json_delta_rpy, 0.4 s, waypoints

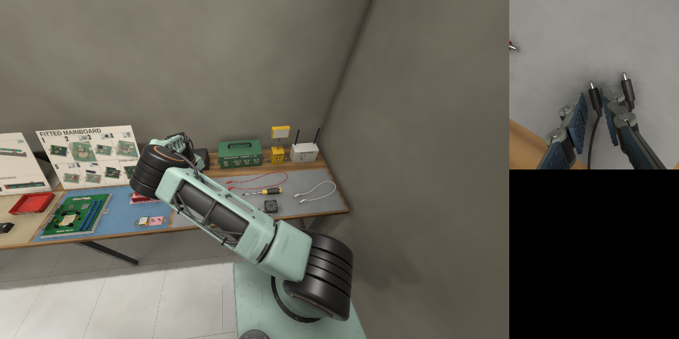R 508 304 30, -14 -12 -98, -70 72 1, 20. Camera -4 123 751, 63 -10 -77, -16 -99 0

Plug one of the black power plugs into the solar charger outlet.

{"arm": {"position": {"x": -0.3, "y": -0.1, "z": -12.5}, "rotation": {"roll": 0.1, "pitch": -0.1, "yaw": 0.0}}}
